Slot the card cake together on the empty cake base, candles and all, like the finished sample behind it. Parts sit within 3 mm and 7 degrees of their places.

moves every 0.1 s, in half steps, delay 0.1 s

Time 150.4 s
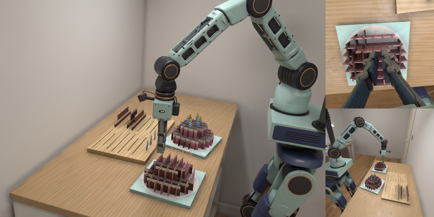C522 R509639497500600501512499599010e575516521

R461500596503466500500
R461500593502466501500
R460500598502464501500
R460500598502464501500
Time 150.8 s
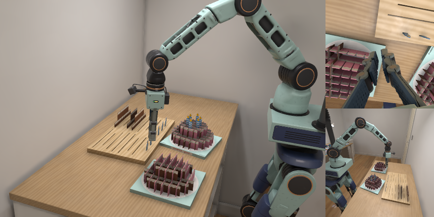C522 R500639518500600502485498599010e570517533

R461500599502464501500
R460500598502464501500
R460500598503466500500
R461500599503466500500
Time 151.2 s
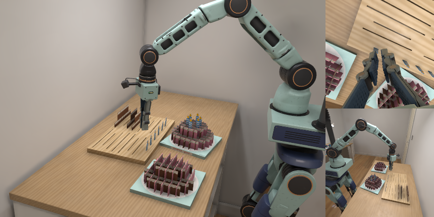C522 R492639539498600502459498591010e566521545

R460500598503464503500
R460500598503464503500
R461500596502464501500
R460500600502464501500
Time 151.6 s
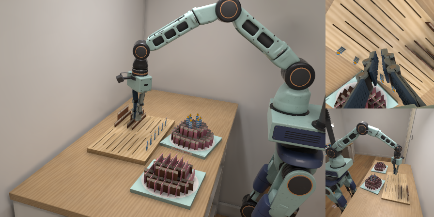C522 R483639560497600503436496577010e562527557

R461500599502466501500
R461502596502466501500
R460504595502464501500
R460506598503464503500
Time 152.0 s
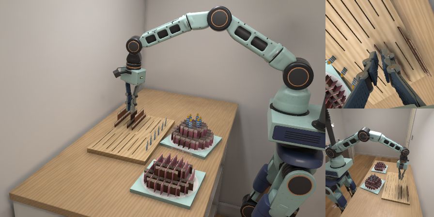C522 R473639584496600502416496554010e557542571

R462512589503468503500
R467516577502472501500
R477518554502478501500
R487516533502486501500
